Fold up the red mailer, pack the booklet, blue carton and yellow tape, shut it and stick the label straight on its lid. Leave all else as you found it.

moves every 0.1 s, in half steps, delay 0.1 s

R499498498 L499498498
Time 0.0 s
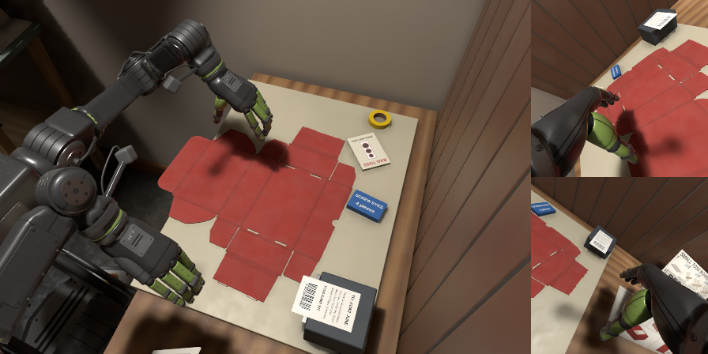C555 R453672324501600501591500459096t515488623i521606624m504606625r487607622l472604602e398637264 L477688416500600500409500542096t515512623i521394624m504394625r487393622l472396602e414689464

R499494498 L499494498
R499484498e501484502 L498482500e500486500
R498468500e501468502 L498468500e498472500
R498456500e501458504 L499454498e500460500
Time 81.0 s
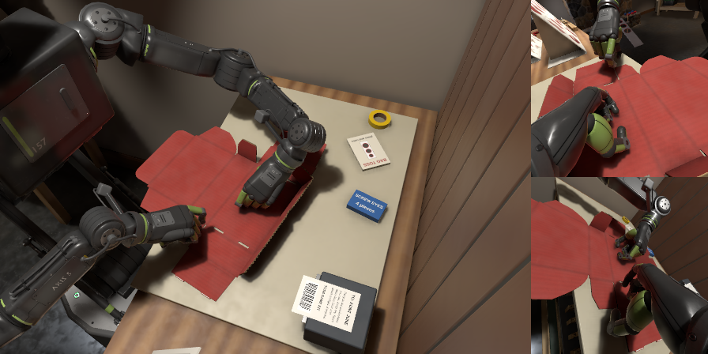C555 R449716364516598510586481548029t516517607i516577607m506544574r490540566l479539559e367685294 L480722394464591522554501584014t517473607i517433608m506456575r490460566l478461560e471685462

L498512499
L498512499
L496514501
L496516501
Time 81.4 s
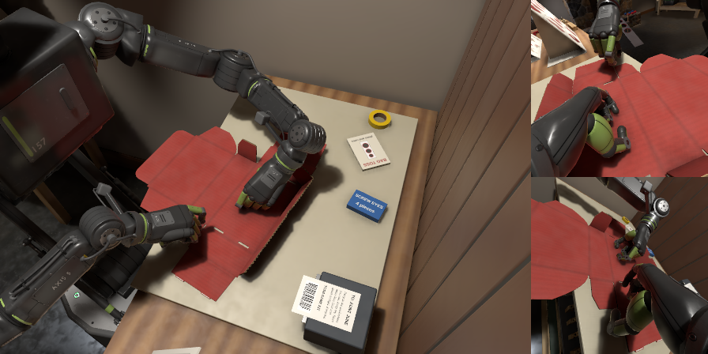C555 R448716365516598510586481548029t516517607i516577607m506544574r490540566l479539559e367685294 L480723393464591522554501584014t518473606i518433607m506456575r490460566l478461560e471685462

L496516501t499500501
L496516501
L496516501i499500501
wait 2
R499500498 L496518501t498500502
R500504500 L496520501502500501500t497500502i499500502
R500508500
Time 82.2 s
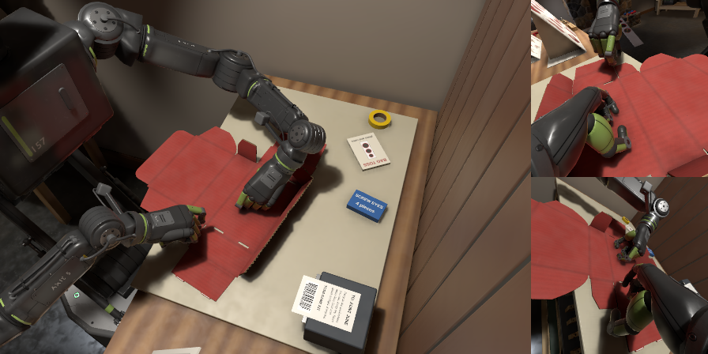C555 R448716364516598510586481548029t516517607i516577607m506544574r490540566l479539559e367685294 L480723393464591522555501584013t519473606i518433607m506456575r490460566l478461560e471685462

R500510500
R499510498 Lt496500502i499499502
R501510498
R502510499
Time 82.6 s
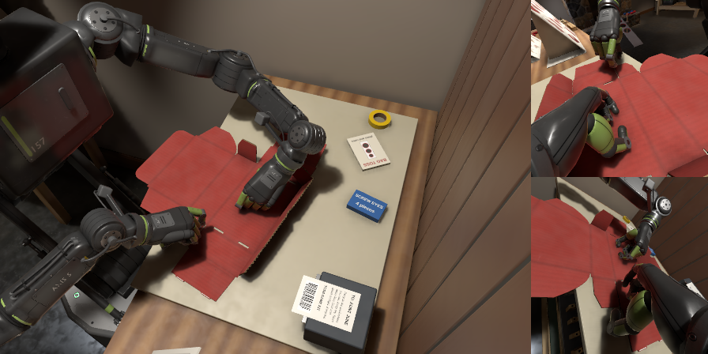C555 R448718365516598510586481548029t516517607i516577607m506544574r490540566l479539559e367686294 L480723393464591522555501584013t519474606i518434607m506457575r490460566l478461560e471685461

R500510500
R500508500 Lt495499502i498498502
R500508500
R500510500
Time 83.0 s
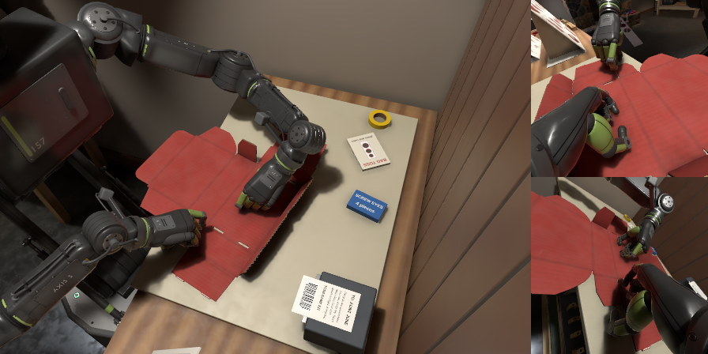C555 R448720364516598510586481548029t516517607i516577607m506544574r490540566l479539559e366687295 L480723393464591522555501584013t518474606i517434607m506457575r490460566l478461560e471685461

R502510499 Lt495499502
R502508499 Li498497502
R500500500 Lt494499502
hold
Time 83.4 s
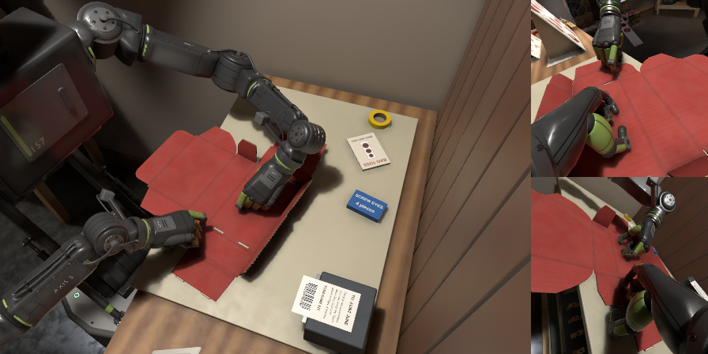C555 R448722365516598510586481548029t516517607i516577607m506544574r490540566l479539559e366688295 L480723393465591522555501584013t518473606i517434607m506457575r490460566l478461560e471685461

R502500499
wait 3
R502500499 Lt493500502
R505500503
R506500507 Li498497503
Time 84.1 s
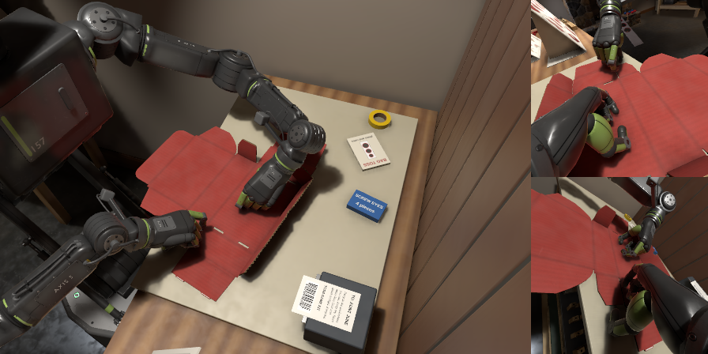C555 R448722365516598510586481548029t516517607i516577607m506544574r490540566l479539559e366688295 L480723393465591522554501584013t518473606i517433607m506457575r490460566l478461560e471685461

R506500509t499501499
R506500507
R506500507 Li498496502
R506500507
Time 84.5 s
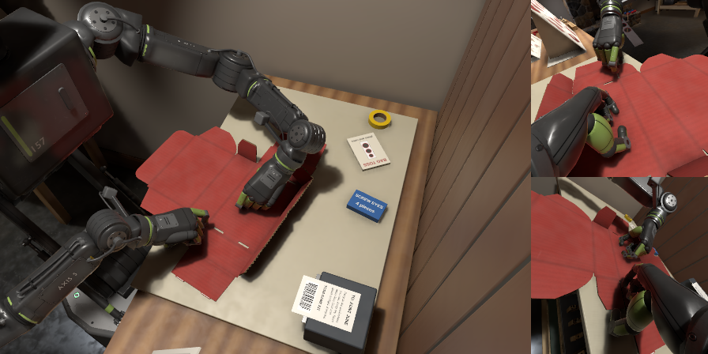C555 R449722366516598509586481548028t516517606i516577607m506544574r490540566l479539559e368689296 L480723393464591522554501584013t518473607i517434608m506457575r490460566l478461560e471685461

R502500499500500500500t501500500
hold
Lt492500501
Li498496502
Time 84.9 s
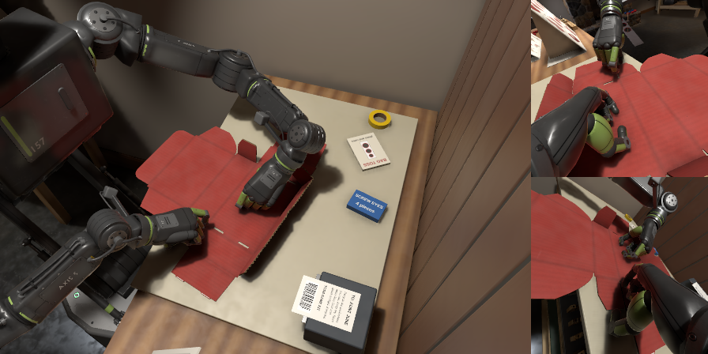C555 R449722366516598509586482548028t516517607i516577607m506544574r490540566l479539559e368689296 L480723393464591522554500584013t518473607i517433608m506457575r490460566l478461560e471685461

Rt501500500
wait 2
R503500503501500498500
R506498509503500495500 Li498495502
R507496511
R506492509
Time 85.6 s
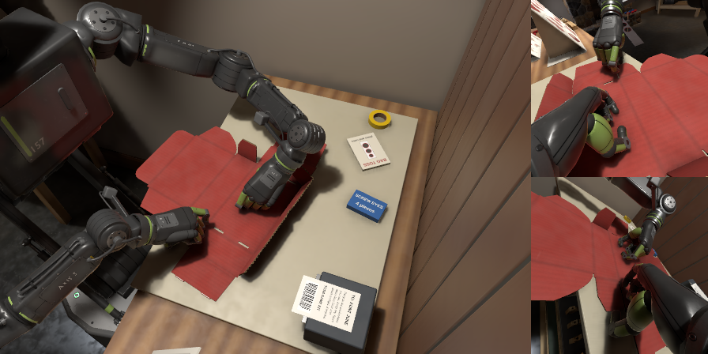C555 R450721367518598510586480548030t515515607i516577607m506544574r490540566l479539559e368689296 L480723393465591523554500584013t517473606i517433608m506456575r490460566l478461560e471685461

R506488509t503503499
R506482509
R509474510t504504498 Li498496503
R512468515
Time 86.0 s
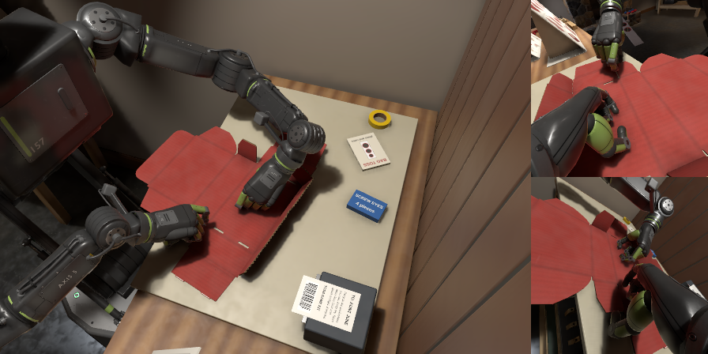C555 R450719367518598510586480548031t514514608i516577607m506544574r490540566l479539559e368688296 L480723393465591523554500584014t517473606i517433607m506457575r490460566l478461560e471685461

R514466521t504505497
R517470525t504506497 Lt492499501i498495503
R520476528
R522482529i500499500
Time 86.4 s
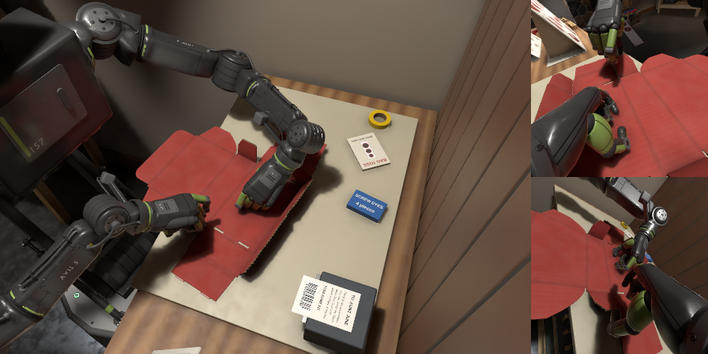C555 R452711370518598510585479548028t516518606i516577607m506544574r490540566l479539559e373686297 L480723393465591523554500584014t517474607i517433608m506457575r490460566l478461560e471685461

R523490531t500502500i500498500
R520496528t499502501i500495499m500500498r500501498l500500498
R517500526t499503501i501494499m500500497r500500497
R519504526t500505500i501494498m500500497r500500497l501500497 Lt493499501
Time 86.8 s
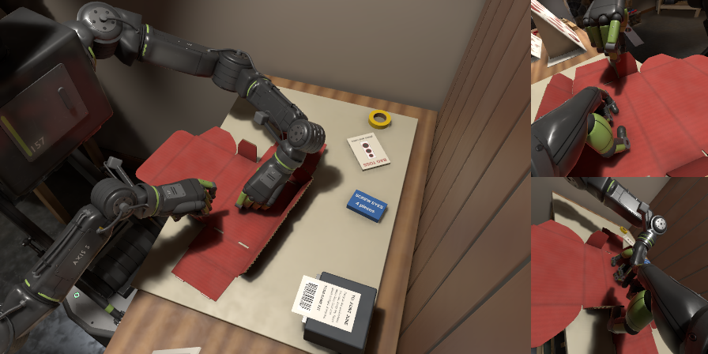C555 R455707376518598511585479548022t517522605i517574607m506544573r490540565l479539558e380685300 L480723393464591522554500584014t517473606i517432608m506456575r490460566l478461560e471685461

R519508524t500505500i501495499m500500497r500500497
R518510522499500498500t500505500i501495499m500500497r500500497l501501498
R516512523t500505500i501495500m500500497r500500497l500500498 Li499497502
R516516523t500505499i500495499m500500497r500500497l500500498 L498520501
